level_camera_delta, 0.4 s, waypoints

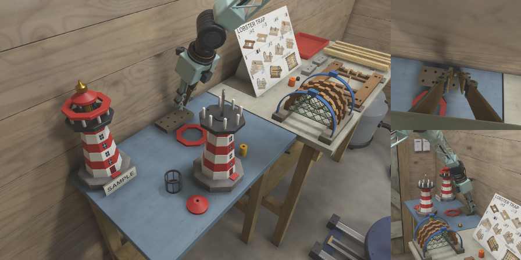R -52 606 898, -29 92 26, 67 0 75, 22. Camera 664, 0 64 77, 100 0 0

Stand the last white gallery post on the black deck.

R500501500500500500478
